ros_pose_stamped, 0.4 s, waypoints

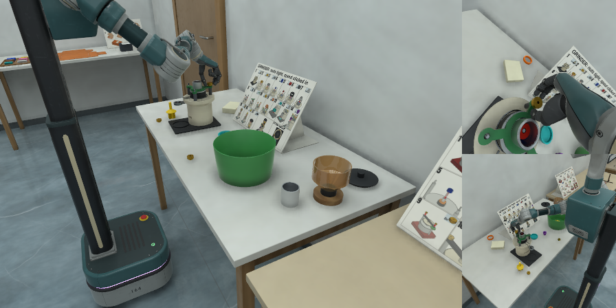R 544 53 938, -1 -3 -100, 100 1 -1, 30, tips 14 24 124, 24 69 125, 5 70 126, -10 41 59, -22 41 52. Base. Camera 29 -1288 1333, 36 80 -48, 90 -43 -4
pose: {position: {x: 0.5443, y: 0.0533, z: 0.9375}, orientation: {x: 0.704, y: 0.710, z: -0.014, w: 0.006}}
gripper: {position: 0.0299}
thumb: {thumb_x: 0.0135, thumb_y: 0.0241, thumb_z: 0.1242}
index: {index_x: 0.0243, index_y: 0.0685, index_z: 0.1250}
middle: {middle_x: 0.0055, middle_y: 0.0696, middle_z: 0.1255}
ring: {ring_x: -0.0104, ring_y: 0.0412, ring_z: 0.0588}
little: {little_x: -0.0222, little_y: 0.0414, little_z: 0.0521}
base: {forward: 0.0000, left: 0.0000, turn_left: 0.000}

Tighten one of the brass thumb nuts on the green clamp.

pose: {position: {x: 0.5426, y: 0.0517, z: 0.9371}, orientation: {x: 0.356, y: 0.934, z: -0.011, w: -0.003}}
gripper: {position: 0.0313}
thumb: {thumb_x: 0.0149, thumb_y: 0.0233, thumb_z: 0.1242}
index: {index_x: 0.0233, index_y: 0.0691, index_z: 0.1250}
middle: {middle_x: 0.0065, middle_y: 0.0702, middle_z: 0.1255}
ring: {ring_x: -0.0104, ring_y: 0.0401, ring_z: 0.0649}
little: {little_x: -0.0213, little_y: 0.0389, little_z: 0.0584}
base: {forward: -0.0001, left: 0.0000, turn_left: 0.000}
